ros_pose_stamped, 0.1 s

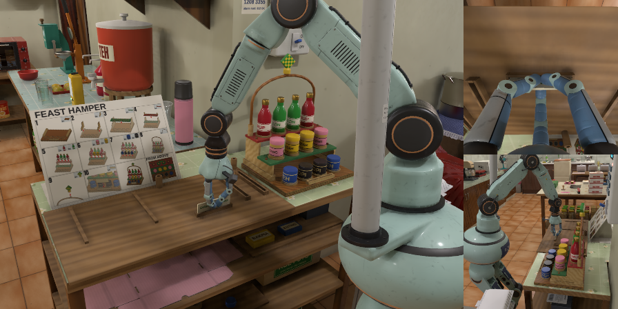R 368 265 44, 1 1 -100, 53 85 1, 4, tips 0 -8 148, 8 4 147, -11 7 148. Base. Camera -483 810 634, 75 -53 -40, -56 -82 3
pose: {position: {x: 0.3683, y: 0.2645, z: 0.0445}, orientation: {x: 0.273, y: 0.962, z: 0.004, w: 0.003}}
gripper: {position: 0.0040}
thumb: {thumb_x: 0.0000, thumb_y: -0.0083, thumb_z: 0.1475}
index: {index_x: 0.0080, index_y: 0.0041, index_z: 0.1471}
middle: {middle_x: -0.0109, middle_y: 0.0065, middle_z: 0.1481}
base: {forward: 0.0000, left: 0.0000, turn_left: 0.000}

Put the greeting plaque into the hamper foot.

pose: {position: {x: 0.3683, y: 0.2645, z: 0.0455}, orientation: {x: 0.273, y: 0.962, z: 0.004, w: 0.003}}
gripper: {position: 0.0000}
thumb: {thumb_x: 0.0000, thumb_y: 0.0017, thumb_z: 0.1415}
index: {index_x: -0.0040, index_y: -0.0019, index_z: 0.1391}
middle: {middle_x: 0.0071, middle_y: -0.0045, middle_z: 0.1381}
base: {forward: 0.0000, left: 0.0001, turn_left: 0.000}
